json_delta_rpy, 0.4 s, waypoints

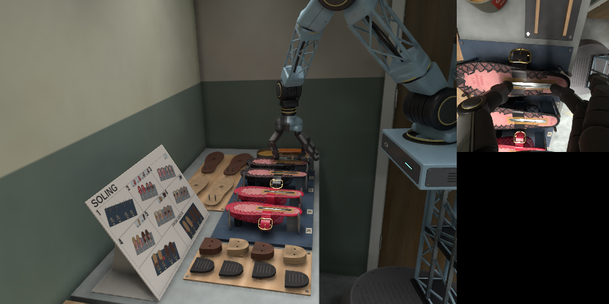R 508 -218 98, 0 0 -100, -99 13 0, 74, tips 0 -52 176, 30 111 168, 0 45 178, -30 111 168. Camera 593 1146 604, 12 -94 -33, -99 -10 -6

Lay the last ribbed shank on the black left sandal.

{"arm": {"position": {"x": -0.1, "y": -0.2, "z": -4.3}, "rotation": {"roll": 0.0, "pitch": 0.0, "yaw": 0.2}, "grip": 0.39, "thumb": {"thumb_x": 0.0, "thumb_y": 3.0, "thumb_z": -0.1}, "index": {"index_x": 0.0, "index_y": -0.1, "index_z": 0.1}, "middle": {"middle_x": 0.0, "middle_y": -4.7, "middle_z": -0.7}, "ring": {"ring_x": 0.0, "ring_y": 5.8, "ring_z": -4.7}}}
